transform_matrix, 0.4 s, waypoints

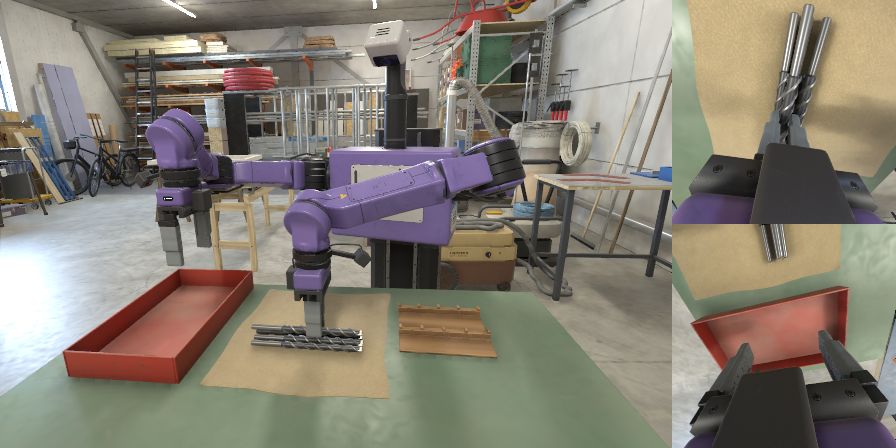R 578 -250 181, 0 0 -100, 97 26 0, 94. L 532 -15 44, 0 0 -100, -96 -26 0, 15. Base. Camera 1081 276 404, -88 -39 -26, -40 92 -2
right matrix: -0.258 0.966 0.001 0.578 0.966 0.258 -0.001 -0.250 -0.001 0.001 -1.000 0.181; gripper: 0.094
left matrix: 0.265 -0.964 0.000 0.532 -0.964 -0.265 -0.001 -0.015 0.001 0.000 -1.000 0.044; gripper: 0.015
base: 0.000 0.000 0.000

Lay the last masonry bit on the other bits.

right matrix: -0.258 0.966 0.001 0.578 0.966 0.258 -0.001 -0.251 -0.002 0.001 -1.000 0.181
left matrix: 0.265 -0.964 -0.005 0.518 -0.964 -0.265 -0.001 -0.019 -0.001 0.005 -1.000 0.034; gripper: 0.000
base: 0.000 0.000 0.001
